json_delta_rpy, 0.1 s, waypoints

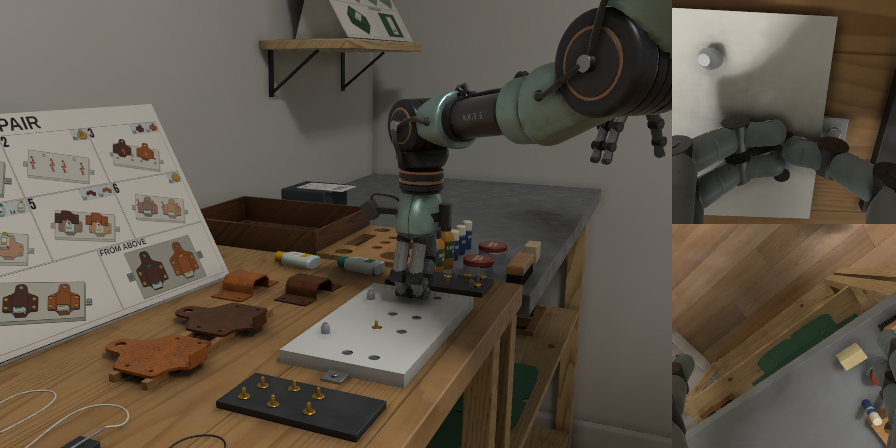R 545 -237 179, 0 0 -100, 0 100 0, 126, tips 0 -75 146, 12 74 147, -12 74 147. L 499 237 15, 0 0 -100, 57 -82 0, 0, tips 0 8 129, 12 -7 130, -12 -7 130. Base. Camera -247 785 326, 85 -48 -22, -49 -87 0

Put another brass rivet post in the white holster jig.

{"right": {"position": {"x": 0.4, "y": 0.2, "z": -0.1}}, "left": {"position": {"x": 0.0, "y": 0.5, "z": 0.7}, "rotation": {"roll": 0.5, "pitch": -0.3, "yaw": -0.2}, "grip": 0.02, "thumb": {"thumb_x": 0.0, "thumb_y": 2.1, "thumb_z": 0.2}, "index": {"index_x": 0.0, "index_y": -2.6, "index_z": 0.3}, "middle": {"middle_x": 0.0, "middle_y": -2.2, "middle_z": 0.1}}, "base": {"forward": 0.2, "left": 0.0, "turn_left": 0.0}}
